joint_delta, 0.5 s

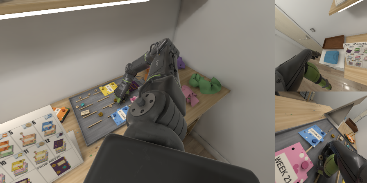R joints 54 90 -100 69 154 -60 -122, 267 -563 4, 0 0 -100, 41 91 0, 10, tips 17 30 107, 18 65 107, 6 43 74, -10 40 66, -21 39 60. L joints 126 43 -82 87 89 -98 43, 498 221 524, 0 0 -100, -100 0 0, 96, tips 15 12 123, 21 -106 124, 4 -106 125, -13 -107 122, -28 -104 102. Torso joints 448. Base. Head -75 45. Camera 43 -81 620, 18 -69 -70, -97 -26 0

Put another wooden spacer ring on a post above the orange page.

R499497499497502500498495t500501500i500496500m500500500r500500500l501500500 B500500500
